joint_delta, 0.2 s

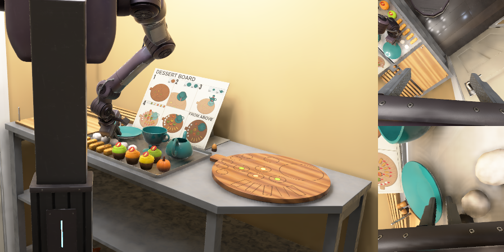R joints 58 19 -116 67 -30 -55 68, 551 -167 28, 59 -31 -74, -65 34 -67, 17. L joints 150 19 -137 84 -81 56 135, 513 190 591, 0 0 -100, 0 100 0, 110. Torso joints 910. Base. Camera -1384 -116 665, 94 -17 -29, -16 -99 5

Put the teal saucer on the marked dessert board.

R499497498492505505497500 B500500500
